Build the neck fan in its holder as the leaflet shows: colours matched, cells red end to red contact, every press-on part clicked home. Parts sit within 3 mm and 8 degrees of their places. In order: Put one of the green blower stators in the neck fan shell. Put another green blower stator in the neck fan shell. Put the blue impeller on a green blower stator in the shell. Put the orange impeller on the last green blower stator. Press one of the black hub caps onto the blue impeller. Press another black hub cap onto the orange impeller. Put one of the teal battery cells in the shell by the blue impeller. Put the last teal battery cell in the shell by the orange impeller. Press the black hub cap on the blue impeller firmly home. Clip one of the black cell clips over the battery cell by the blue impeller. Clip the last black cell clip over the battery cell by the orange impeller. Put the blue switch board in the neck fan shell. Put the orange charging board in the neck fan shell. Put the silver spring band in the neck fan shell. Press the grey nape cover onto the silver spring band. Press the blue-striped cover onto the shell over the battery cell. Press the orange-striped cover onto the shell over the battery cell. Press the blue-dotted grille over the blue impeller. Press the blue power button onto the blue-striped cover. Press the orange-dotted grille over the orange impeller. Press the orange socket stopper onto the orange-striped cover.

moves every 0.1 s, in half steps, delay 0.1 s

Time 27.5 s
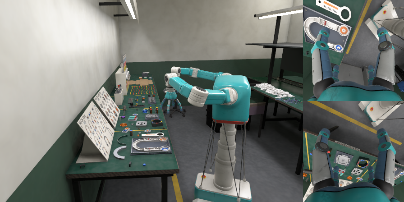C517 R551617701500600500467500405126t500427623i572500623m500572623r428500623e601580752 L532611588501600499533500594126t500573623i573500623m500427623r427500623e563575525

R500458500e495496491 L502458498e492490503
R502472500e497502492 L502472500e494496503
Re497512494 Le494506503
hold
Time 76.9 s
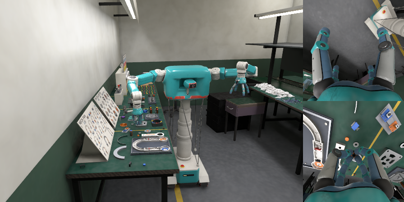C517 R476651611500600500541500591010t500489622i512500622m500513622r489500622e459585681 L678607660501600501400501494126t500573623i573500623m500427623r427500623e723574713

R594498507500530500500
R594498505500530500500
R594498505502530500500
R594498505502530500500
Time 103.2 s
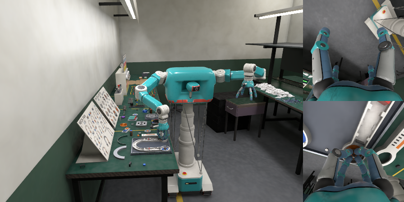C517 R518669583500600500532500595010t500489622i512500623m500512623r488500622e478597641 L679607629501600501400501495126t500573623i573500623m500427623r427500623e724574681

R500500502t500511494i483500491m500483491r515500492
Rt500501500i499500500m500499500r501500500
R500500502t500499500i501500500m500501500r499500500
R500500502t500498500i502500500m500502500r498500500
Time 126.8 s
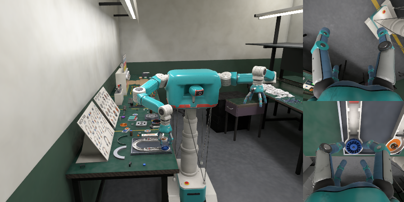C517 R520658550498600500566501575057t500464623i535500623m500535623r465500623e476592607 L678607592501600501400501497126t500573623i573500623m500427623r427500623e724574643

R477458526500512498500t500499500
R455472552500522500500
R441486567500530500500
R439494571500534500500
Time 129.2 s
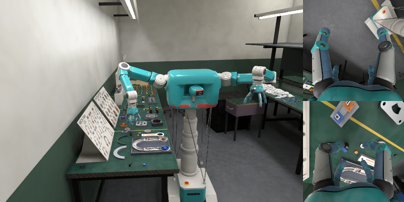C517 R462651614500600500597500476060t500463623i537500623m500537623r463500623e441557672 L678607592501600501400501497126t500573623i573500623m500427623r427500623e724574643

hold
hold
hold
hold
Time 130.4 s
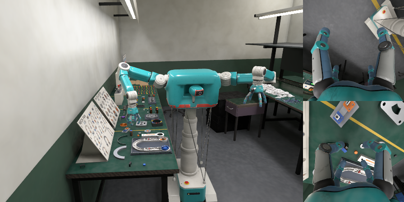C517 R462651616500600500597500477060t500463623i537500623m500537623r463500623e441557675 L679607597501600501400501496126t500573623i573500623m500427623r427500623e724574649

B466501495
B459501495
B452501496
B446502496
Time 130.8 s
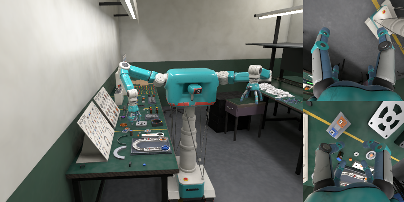C517 R461651631500600500597500477060t500463623i537500623m500537623r463500623e440557692 L678607612501600501400501496126t500573623i573500623m500427623r427500623e724574666

B441502497
B437502498
B432502500
B430501501
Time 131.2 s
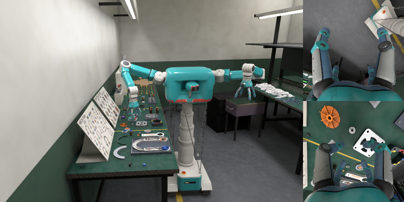C517 R460651658500600500597500477060t500463623i537500623m500537623r463500623e439557720 L677607638501600501400501496126t500573623i573500623m500427623r427500623e722574693

B428501502
B428501502
B428501503
B430501503
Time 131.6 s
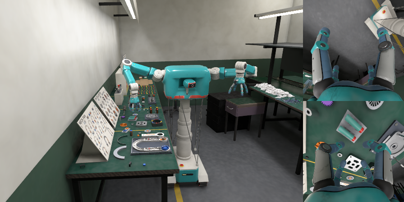C517 R459651689500600500597500477060t500463623i537500623m500537623r463500623e438557750 L675607669501600501400501496126t500573623i573500623m500427623r427500623e721574724

B431501504
B435501504
B438500505
B444500505
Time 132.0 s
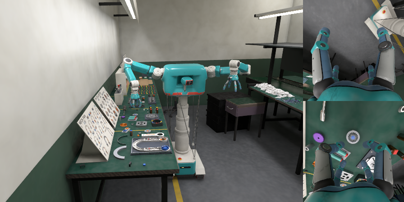C517 R458651718500600500597500477060t500463623i537500623m500537623r463500623e437557778 L674607698501600501400501496126t500573623i573500623m500427623r427500623e720574752

B449500504
B455500503
B462500503
B470500503
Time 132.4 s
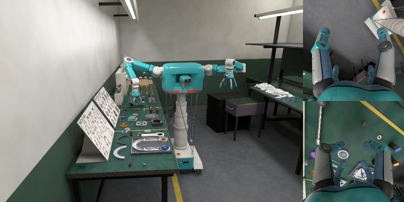C517 R457650738500600500597500478060t500463623i537500623m500537623r463500623e436557798 L674607720501600501400501496126t500573623i573500623m500427623r427500623e719574772

B478500503
B485500503
hold
hold
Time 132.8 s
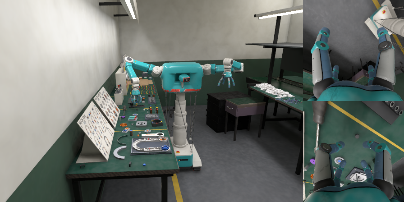C517 R457651746500600500598500478060t500463623i537500623m500537623r463500623e436557804 L674607728501600501400501495126t500573623i573500623m500427623r427500623e719574780

hold
hold
hold
hold
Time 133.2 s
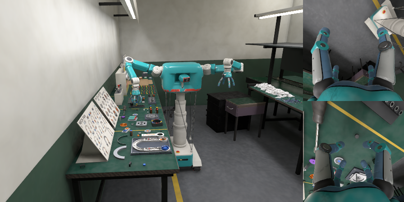C517 R457651746500600500598500478060t500463623i537500623m500537623r463500623e436557803 L674607728501600501400501495126t500573623i573500623m500427623r427500623e719574780

hold
hold
hold
R481498510
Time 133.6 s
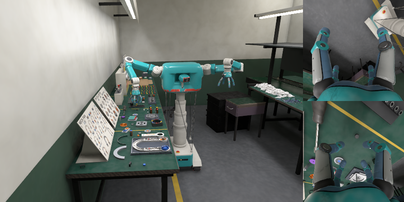C517 R457651745500600500598500478060t500463623i537500623m500537623r463500623e436557803 L674607728501600501400501495126t500573623i573500623m500427623r427500623e719574780

R460498518
R435498528
R420498535
R412496538
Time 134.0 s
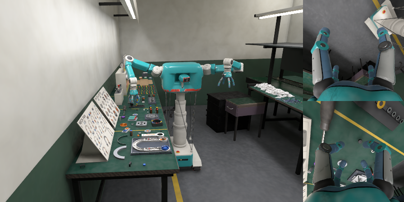C517 R445651751500600500598500478060t500463623i537500623m500537623r463500623e438552808 L674607728501600501400501495126t500573623i573500623m500427623r427500623e719574780

R410496538
R410496538
R410498538
R412498538
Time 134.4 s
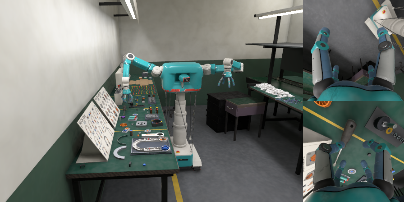C517 R425651759500600500598500478060t500463623i537500623m500537623r463500623e440548812 L674607728501600501400501495126t500573623i573500623m500427623r427500623e719574780

R410498538
R410498538
R414502536498498500500
R427518531
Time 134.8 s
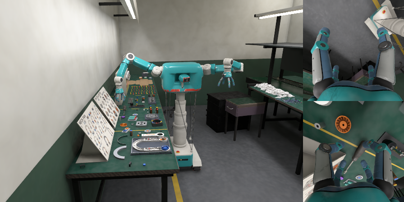C517 R408651767500600500598500479060t500463623i537500623m500537623r463500623e439549812 L674607728501600501400501495126t500573623i573500623m500427623r427500623e719574780

R446534523
R471540511
R489536505
R500524502
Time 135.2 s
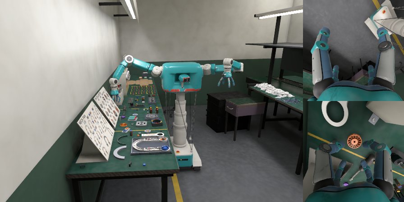C517 R399658771501600500598499479060t500463623i537500623m500537623r463500623e436555809 L674607728501600501400501495126t500573623i573500623m500427623r427500623e719574780

R500512502500502502500
R500506500
hold
R500500500
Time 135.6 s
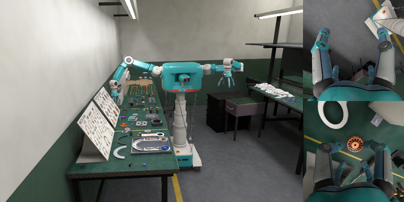C517 R399661771500600500598500479060t500463623i537500623m500537623r463500623e436556808 L674607728501600501400501495126t500573623i573500623m500427623r427500623e719574780

hold
hold
hold
hold
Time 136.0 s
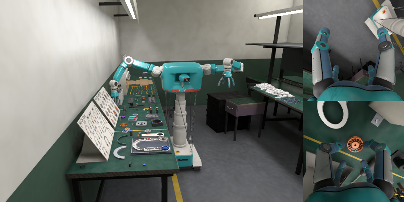C517 R399661771500600500598500479060t500463623i537500623m500537623r463500623e436556808 L674607728501600501400501495126t500573623i573500623m500427623r427500623e719574780

R502506504
R501514508
R501524510
R499528508
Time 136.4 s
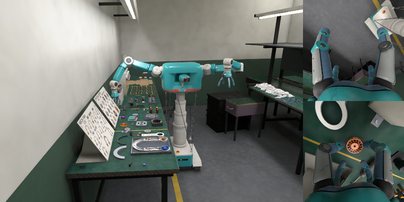C517 R399664772500600500598500479060t500463623i537500623m500537623r463500623e435558807 L674607728501600501400501495126t500573623i573500623m500427623r427500623e719574780

R501530506
R502526504
R500518502
R500512500
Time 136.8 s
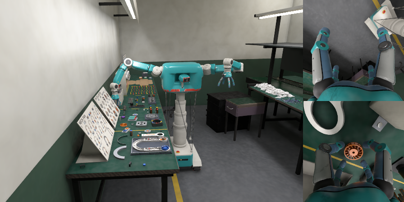C517 R399670773500600500598500479060t500463623i537500623m500537623r463500623e434561805 L674607728501600501400501495126t500573623i573500623m500427623r427500623e719574780

R500504500500500500500
hold
hold
Rt500505500i496500500m500496500r504500500
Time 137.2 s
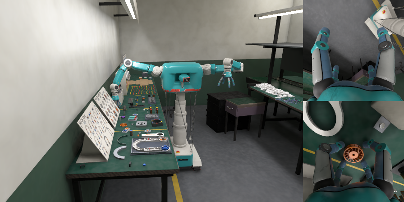C517 R399671773500600500598500479060t500463623i537500623m500537623r463500623e434562805 L674607728501600501400501495126t500573623i573500623m500427623r427500623e719574780

Ri495500500m500495500r505500500
Rt500505500r505500500
Rt500506500i495500500m500495500r505500500
Rt500505500i495500500m500495500r505500500
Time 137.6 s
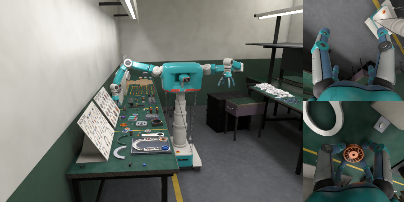C517 R399671773500600500598500479050t500469623i533500623m500533623r467500623e434562805 L674607728501600501400501495126t500573623i573500623m500427623r427500623e719574780

Rt500505500r505500500
Rt500501500i495500500m500500501r505500500
Rt500502500i499500500m500499500r501500500
Rt500505498i494500498m500493498r506500498
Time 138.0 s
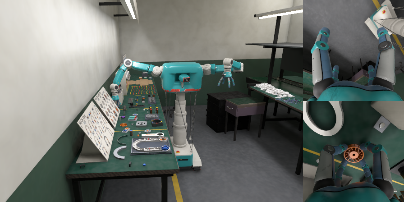C517 R399671773500600500598500479046t500472624i529500623m500531624r471500624e434562805 L674607728501600501400501495126t500573623i573500623m500427623r427500623e719574780

Rt500509496i489500496m500487495r511500496
Rt500511496i486500495m500485495r514500495
hold
Ri488500496
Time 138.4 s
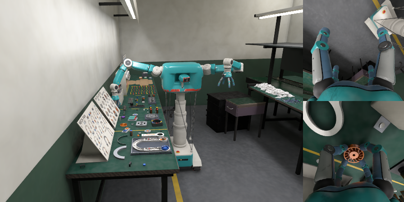C517 R399671773500600500598500479042t500473623i528500623m500529623r472500623e434562805 L674607728501600501400501495126t500573623i573500623m500427623r427500623e719574780

hold
hold
R500490502
R500478502
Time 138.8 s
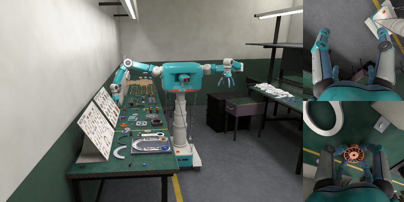C517 R399671773500600500598500479042t500473623i528500623m500529623r472500623e434561805 L674607728501600501400501495126t500573623i573500623m500427623r427500623e719574780

R500442500
R502410500
R508396497e522446542
R519402488500498498500
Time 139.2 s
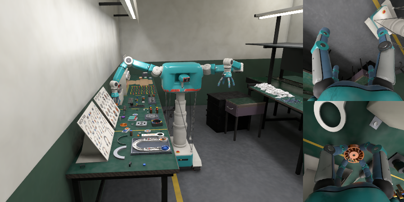C517 R399657772500600500598500479042t500473623i528500623m500529623r472500623e438552811 L674607728501600501400501495126t500573623i573500623m500427623r427500623e719574780

R543430468500488498500
R567458448502478500500
R580480439502476500500
R582492438500478500500
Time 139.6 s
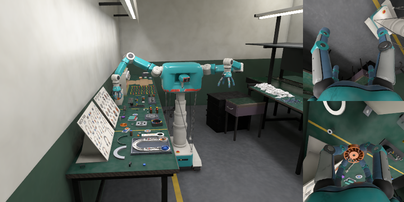C517 R410644764500600500599500489042t500473623i528500623m500529623r472500623e440547814 L674607728501600501400501495126t500573623i573500623m500427623r427500623e719574780

R583498436500478500500
R583500436500476500500
R585500436500476498500
R582498438500478498500
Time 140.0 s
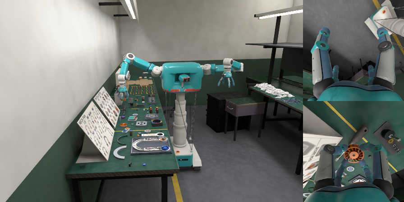C517 R428644749500600501600500506042t500473623i528500623m500529623r472500623e438551809 L674607728501600501400501495126t500573623i573500623m500427623r427500623e719574780

R583498436498478500500
R583498436498478500500
R583498436500478500500
R583498436500476500500
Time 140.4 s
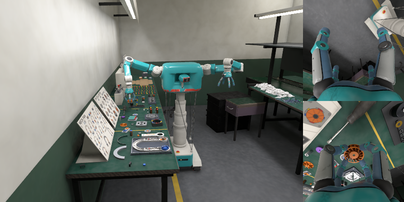C517 R448644733500600500597500524042t500473623i528500623m500529623r472500623e435561799 L674607728501600501400501495126t500573623i573500623m500427623r427500623e719574780

R582498438500476500500e498552434
R582498438500478500500e507550424
R583496434500478500500
R581498435500478500500
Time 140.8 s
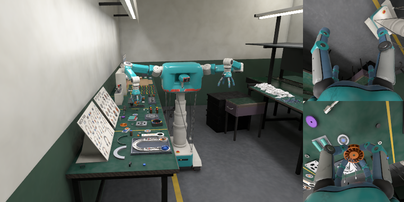C517 R464644721500600500592500539042t500473623i528500623m500529623r472500623e436572783 L674607728501600501400501495126t500573623i573500623m500427623r427500623e719574780

R583498436498478500500
R583498436498478500500
R583498436498476500500
R581498435500478500500
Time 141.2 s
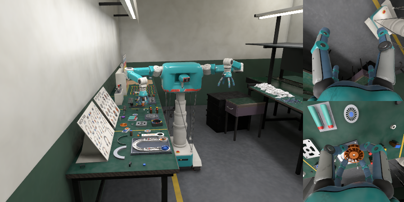C517 R482644706500600500584500554042t500473623i528500623m500529623r472500623e444582765 L674607728501600501400501495126t500573623i573500623m500427623r427500623e719574780

R583496434500478500500
R583496436498478500500
R582498438498478500500
R580498439498478500500
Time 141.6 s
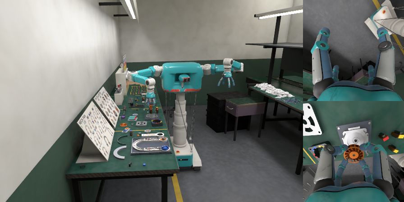C517 R502644690500600500573500568042t500473623i528500623m500529623r472500623e458587749 L674607728501600501400501495126t500573623i573500623m500427623r427500623e719574780

R567496448498482500500
R548496462498486500500
R526496478500492500500
R513498491
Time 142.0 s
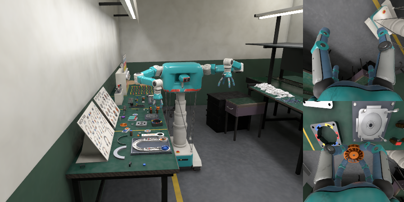C517 R513644682500600500565500576042t500473623i528500623m500529623r472500623e470588740 L674607728501600501400501495126t500573623i573500623m500427623r427500623e719574780

hold
R502498500
hold
hold
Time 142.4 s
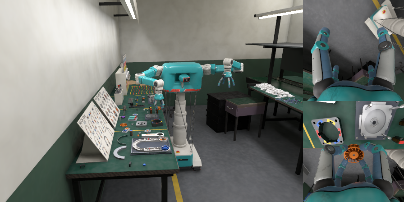C517 R514644681500600500565500576042t500473623i528500623m500529623r472500623e471588740 L674607728501600501400501495126t500573623i573500623m500427623r427500623e719574780

hold
Rt500509497i488501496r513501496
R500496504i488501496r513501496
Ri488501496r513501496
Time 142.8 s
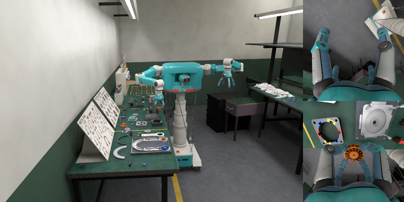C517 R514644681500600500565500576042t500473623i528500623m500529623r472500623e470588740 L674607728501600501400501495126t500573623i573500623m500427623r427500623e719574780

R500496504i488501496r513501496
Ri488501496r513501496
Ri488501496r513501496
Ri488501496r513501496
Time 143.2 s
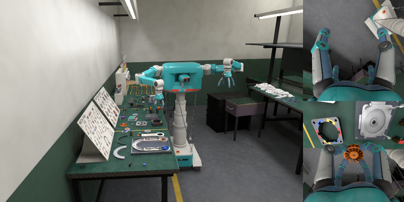C517 R514644681500600500565500576042t500473623i528500623m500529623r472500623e470588740 L674607728501600501400501495126t500573623i573500623m500427623r427500623e719574780

Ri488501496r513501495 B502500501
Ri488501496r513501495 B509500501
Ri488501496r513501495 B518500500
Ri488501496r513501496 B528500499
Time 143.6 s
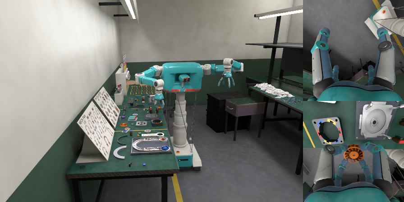C517 R514644679500600500565500576042t500473623i528500623m500529623r472500623e471588735 L674607726501600501400501495126t500573623i573500623m500427623r427500623e720574776

Ri488501496r513501496 B537500497
Ri488502496r513502496 B545500496
Ri488502496r513502496 B553500495
Ri488502496r513502496 B559499495
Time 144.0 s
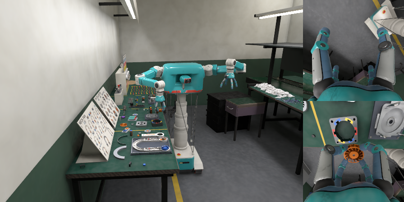C517 R516644658500600500565500576042t500473623i528500623m500529623r472500623e472588716 L676607706501600501400501494126t500573623i573500623m500427623r427500623e721574758

Ri488502496r513502495 B563499495
Ri488502496r513502495 B567499495
Ri488502496r513502495 B570499495
Ri488502496r513502496 B570498495
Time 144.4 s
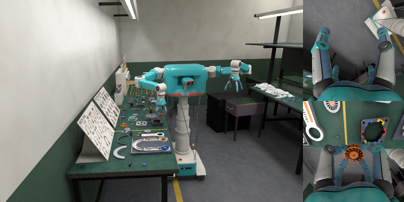C517 R517644634500600500565500576042t500473623i528500623m500529623r472500623e473588688 L677607681501600501400501495126t500573623i573500623m500427623r427500623e722574729

Ri488502496r513502496 B568498496
R498496504i488502496r513502496 B565498499
Ri488502496r513502496 B561498501
Ri488502496r513502495 B555498502
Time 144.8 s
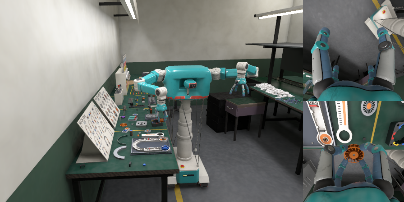C517 R516644602500600500566500575042t500473623i528500623m500529623r472500623e473588662 L677607648501600501400501496126t500573623i573500623m500427623r427500623e723574699

Ri488502496r513502495 B549498502
Ri488502496r513502495 B541498503
Ri488502496r513502496 B531498504
Ri488502496r513502496 B522498505
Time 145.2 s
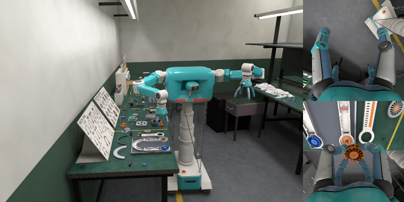C517 R516644585500600500566500575042t500473623i528500623m500529623r472500623e474588645 L677607629501600501400501497126t500573623i573500623m500427623r427500623e724574680

Ri488502496r513502496 B512498505
Ri488502496r513502496
Ri488502496r513502495
Ri488502496r513502495
